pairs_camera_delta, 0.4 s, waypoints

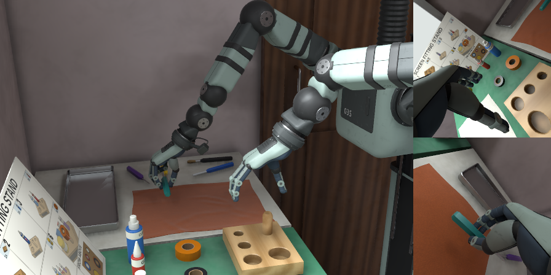R -111 123 1330, 1 93 36, -99 6 -13, 12, tips 13 25 104, 20 50 105, 5 50 104, -9 36 48. L 104 107 1003, 3 94 35, 99 -7 11, 81, tips 13 10 103, 18 -89 104, 3 -89 105, -11 -90 102. Base. Camera 639, -2 -94 -35

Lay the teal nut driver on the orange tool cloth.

R: position x=-3 y=+10 z=-27 rotation rx=+0.2 ry=-2.5 rz=-1.1 grip=-11 thumb thumb_x=+0 thumb_y=+9 thumb_z=-2 index index_x=-1 index_y=-4 index_z=-2 middle middle_x=+0 middle_y=-5 middle_z=-2 ring ring_x=+0 ring_y=+0 ring_z=+0 | L: position x=+0 y=+0 z=+1 rotation rx=-0.1 ry=+0.0 rz=+0.0 | base forward=-5 left=+4 turn_left=-2.6
